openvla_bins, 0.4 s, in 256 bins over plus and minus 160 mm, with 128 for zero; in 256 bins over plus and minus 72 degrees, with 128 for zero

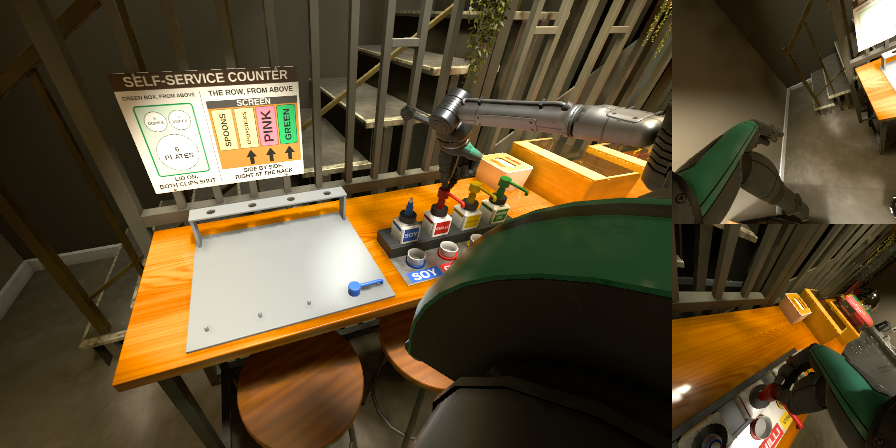R 273 -100 714, 0 80 60, 71 -42 56, 0, tips 15 42 123, 23 56 124, 6 53 124, -10 40 65, -21 39 58. L -492 61 -112, -1 81 59, 71 42 -57, 96, tips 15 12 123, 21 -106 124, 4 -106 125, -13 -107 122, -28 -104 102. Base. Head -45 36. Camera 524, 1 -81 -59

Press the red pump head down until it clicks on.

128 123 124 128 128 128 64 128 116 129 128 138 128 128 139 129 128 128 129 128 128 128 128 128 128 128 128 128 255 128 128 128 128 128 128 128 128 128 128 128 128 128 128 128 128 128 128 128 128
